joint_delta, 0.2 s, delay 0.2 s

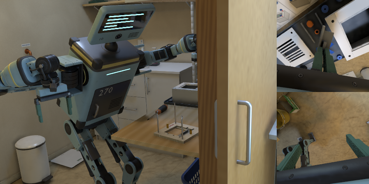R joints 109 104 -56 129 107 -105 39, 295 -467 172, 0 0 -100, -19 -98 0, 110. L joints 137 99 -86 112 -85 110 161, 338 545 159, -1 1 -100, -55 -84 0, 5. Torso joints 353. Base. Camera 1327 -1033 542, -68 69 -26, 72 69 -7

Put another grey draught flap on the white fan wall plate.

L467394526612567463505495 B500500500
